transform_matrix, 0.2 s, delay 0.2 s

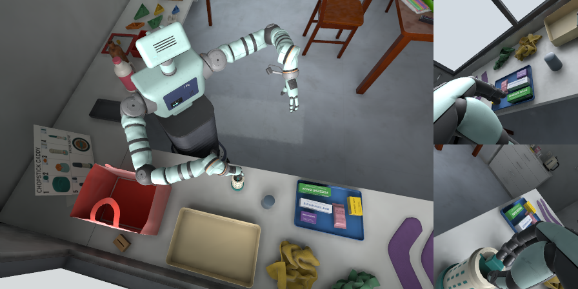R 540 -14 197, 0 -1 -100, 63 78 -1, 17, tips 13 25 105, 18 54 106, 4 54 105. L 465 343 393, 0 0 -100, -96 29 0, 81, tips 13 10 103, 18 -89 104, 3 -90 105. Base. Camera 766 -199 1183, -38 19 -91, 59 80 -7
right matrix: -0.776 0.631 0.000 0.540 0.631 0.776 -0.007 -0.014 -0.005 -0.005 -1.000 0.197; gripper: 0.017; thumb: 0.013 0.025 0.105; index: 0.018 0.054 0.106; middle: 0.004 0.054 0.105
left matrix: -0.293 -0.956 0.003 0.465 -0.956 0.293 0.003 0.343 -0.004 -0.002 -1.000 0.393; gripper: 0.081; thumb: 0.013 0.010 0.103; index: 0.018 -0.089 0.104; middle: 0.003 -0.090 0.105
base: 0.000 0.000 0.000

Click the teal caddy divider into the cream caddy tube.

right matrix: -0.776 0.631 0.002 0.548 0.631 0.776 0.001 -0.006 -0.001 0.002 -1.000 0.192; gripper: 0.022; thumb: 0.013 0.022 0.105; index: 0.018 0.057 0.106; middle: 0.004 0.056 0.105
left matrix: -0.293 -0.956 0.002 0.465 -0.956 0.293 0.003 0.343 -0.003 -0.001 -1.000 0.393
